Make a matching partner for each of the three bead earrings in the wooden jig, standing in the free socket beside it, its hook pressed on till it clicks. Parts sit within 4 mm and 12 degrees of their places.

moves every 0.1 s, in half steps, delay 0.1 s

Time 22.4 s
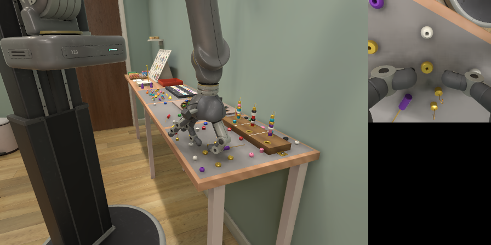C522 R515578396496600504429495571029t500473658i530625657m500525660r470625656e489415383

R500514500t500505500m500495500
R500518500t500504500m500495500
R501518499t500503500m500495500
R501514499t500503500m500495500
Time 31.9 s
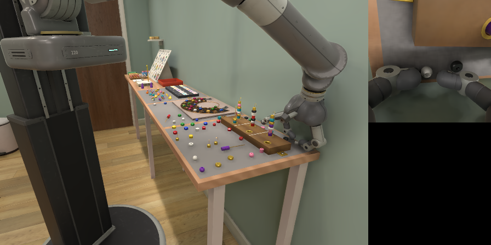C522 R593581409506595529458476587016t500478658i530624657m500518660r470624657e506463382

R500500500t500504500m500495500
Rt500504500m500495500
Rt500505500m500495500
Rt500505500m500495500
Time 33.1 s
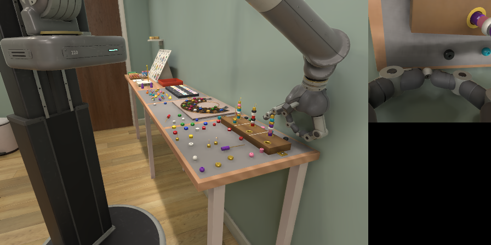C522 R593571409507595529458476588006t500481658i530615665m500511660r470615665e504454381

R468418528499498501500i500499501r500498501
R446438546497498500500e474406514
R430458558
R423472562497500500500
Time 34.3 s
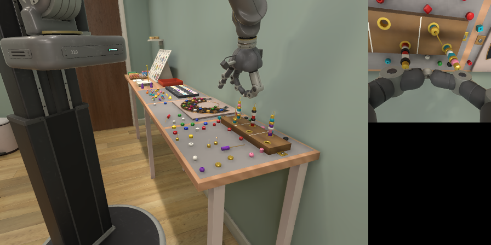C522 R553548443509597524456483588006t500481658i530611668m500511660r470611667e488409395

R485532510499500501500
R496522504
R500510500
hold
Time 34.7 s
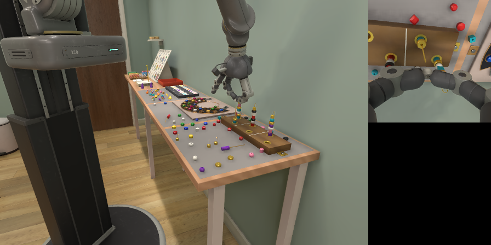C522 R549554447509597523456483588006t500481658i530611668m500511660r470611667e489410398

hold
hold
R499508501504500501500
R499516501507500501500
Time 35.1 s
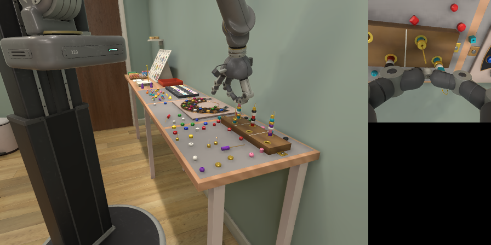C522 R549555446509597523456483588006t500481658i530611668m500511660r470611667e490411398

R500518500506500500500
R499516499503500500500
R500516500
R500520500
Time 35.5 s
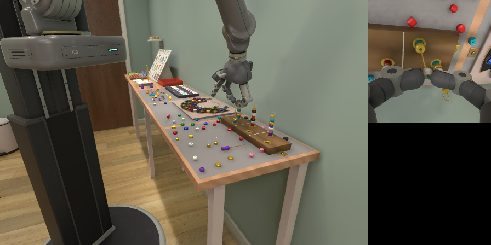C522 R549558447508596527456480587006t500481658i530611668m500511660r470611667e492414395

R499528499
R499536499
R500538500
R500536500
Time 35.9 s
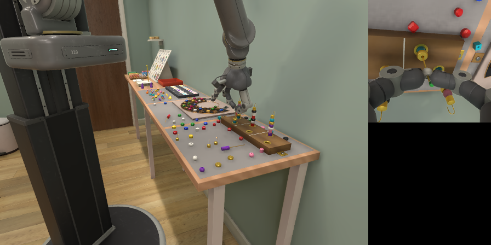C522 R549564447508596527456479587006t500481658i530611668m500511660r470611667e494418395

R500526500
R500516500
R500508500
hold
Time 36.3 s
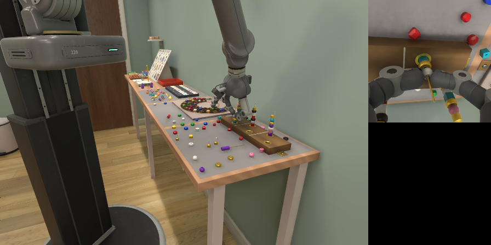C522 R549570447508596527456479587006t500481658i530611668m500511660r470611667e497423396

R499500499
hold
hold
hold
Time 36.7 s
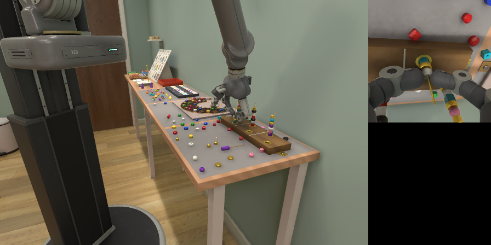C522 R549571447508596527456479587006t500481658i530611668m500511660r470611667e497423396

Rt500501500m500499499
Rt500500499m500499500
Rt500498500m500502500
Rt500497500m500503500
Rt500495500i500502499m500507500r500502499
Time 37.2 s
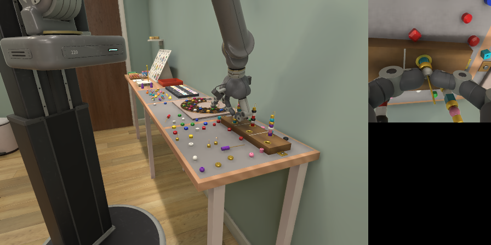C522 R549571447508596527456479587007t500481658i530611668m500512660r470611667e497423396

Rt500491500i500507494m500513500r500507495
Rt500494500i500510492m500511500r500510493
Ri500509493r500510492
Ri500510491r500507494
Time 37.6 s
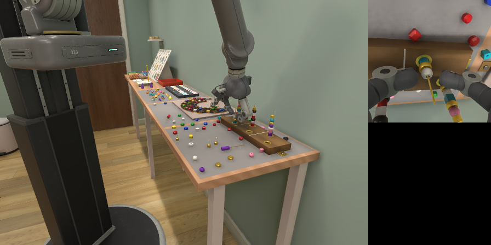C522 R549571447508596527456479587026t500474658i530615665m500523660r470618662e497423396

Ri500508493r500504496
Rr500503498
hold
hold
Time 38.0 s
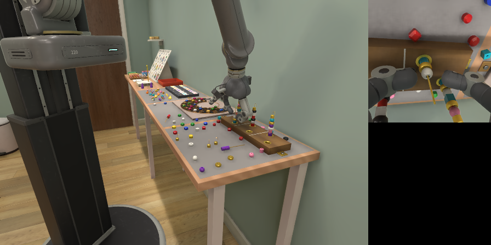C522 R549571447508596527456479587028t500473658i530625657m500525660r470625657e497423396

hold
R496494499500504500500
R487486496500510503500
R476478499499526504500
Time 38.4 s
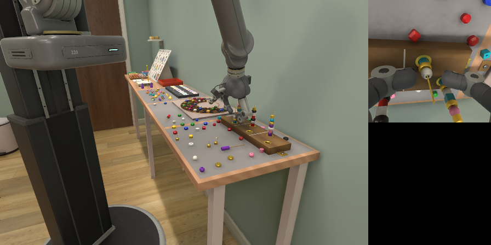C522 R548570446508596527458479588028t500473658i530625657m500525660r470624657e497422396

R465472511497546506500
R463478531496558507500
R472494548497562509500
R482510557499564510500
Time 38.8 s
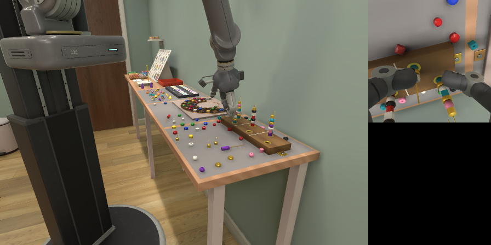C522 R541565451513597521493479598028t500473658i530625657m500525660r470624657e492413407

R491518560499564510500
R494520560500562508500
R494522560502562510500e484518602
R493526554503562508500
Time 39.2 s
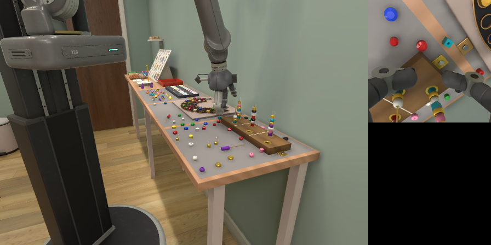C522 R539570463514598515542480589028t500473658i530625657m500525660r470624657e490413429

R496528551504558507500
R497528538503546506500
R499522518501528501500
R497514506500512500500
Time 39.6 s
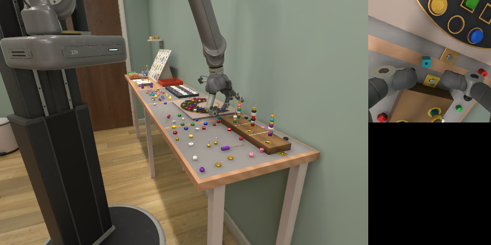C522 R539576473514598512574481565028t500473658i530625657m500525660r470624657e487419447

hold
hold
R500500500
hold
R500504500t500505500m500495500
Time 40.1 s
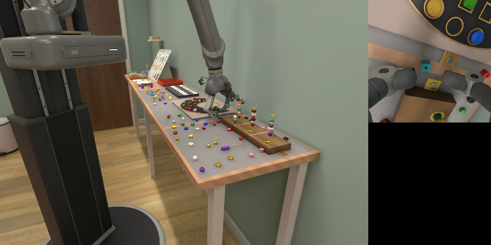C522 R538577473515598511576481563028t500473658i530625657m500525660r470624657e487421449

R500508500503500500500
R500512500t500505500m500495500
R501514499500500500500t500503500m500495500
R500514500t500503500m500495500
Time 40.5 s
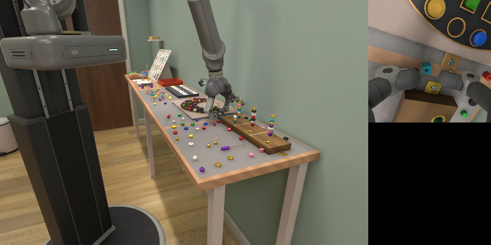C522 R538579473515598513576481563019t500477658i530625657m500520660r470624657e488422448

R499512501t500503500m500495500
R500510500t500503500m500495500
R501506499t500504500m500495500
Rt500504500m500495500
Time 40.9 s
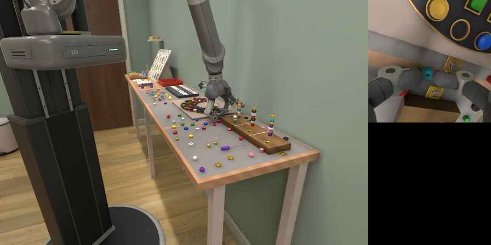C522 R539582474515598512576481563011t500480658i530625657m500514660r470624657e489424448

Rt500504500m500495500
Rt500500499m500499500
Rt500501498i500497502m500497498r500498501
Ri500495505r500496503
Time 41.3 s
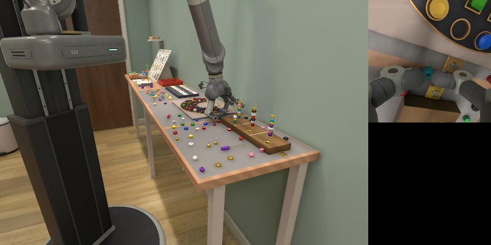C522 R539581474515598512576481563006t500482658i530625657m500512661r470624657e489424448

R499496499t500503499i500493506m500496498r500495504
R499486499i500492506r500498502
R503466494500506500500
R507446484499512501500t500502499i500495504r500502498
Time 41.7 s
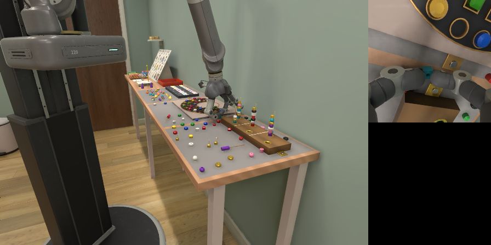C522 R538579473515598512576481562005t500483658i530616664m500511660r470615665e489423448

R513432468497516503500i500496503r500501499
R518426454497518503500
R525426444499520504500
R526430437499520504500
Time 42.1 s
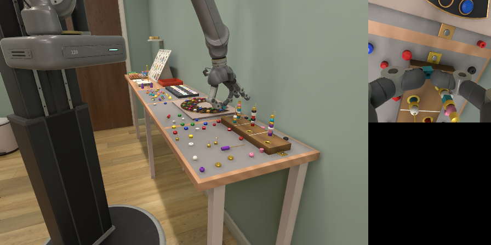C522 R542564465515598509583483552005t500483658i530612667m500511660r470614666e483413446

R528438435497520503500
R528446435497518503500
R525466444497516503500
R518496457500514503500
